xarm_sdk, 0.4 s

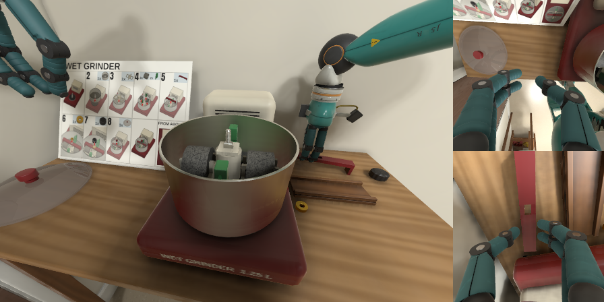R 552 -249 43, 0 0 -100, -93 37 0, 28, tips 0 -23 146, 12 22 147, -12 22 147. L 438 243 243, 1 0 -100, -21 -98 0, 22, tips 0 20 146, 12 -19 147, -12 -19 146. Base. Head -2 32. Camera 197 -4 276, 85 -4 -53, -4 -100 0
right.set_servo_cartesian([552.5, -249.2, 43.3, 180.0, -0.1, -111.6])
right.set_gripper_position(190)
right.move_thumb(0.0, -23.0, 145.7)
right.move_index(11.5, 22.2, 147.2)
right.move_middle(-11.5, 22.4, 146.9)
left.set_servo_cartesian([437.9, 243.4, 243.3, -179.7, -0.5, -12.1])
left.set_gripper_position(147)
left.move_thumb(0.0, 20.0, 145.9)
left.move_index(11.5, -18.9, 146.6)
left.move_middle(-11.5, -18.8, 146.5)
base.move(0.0, 0.0, 0.0)
head.move(-2.4, 32.0)

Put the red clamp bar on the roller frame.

right.set_servo_cartesian([552.4, -248.9, 35.5, 180.1, -0.1, -111.6])
right.set_gripper_position(24)
right.move_thumb(0.0, 2.7, 134.8)
right.move_index(11.5, 0.7, 139.2)
right.move_middle(-11.5, 1.8, 139.8)
left.set_servo_cartesian([437.8, 243.3, 243.8, -179.7, -0.5, -12.1])
left.set_gripper_position(146)
left.move_thumb(0.0, 20.8, 145.5)
left.move_index(11.5, -18.7, 146.9)
left.move_middle(-11.5, -18.6, 146.8)
base.move(-0.1, 0.1, 0.0)
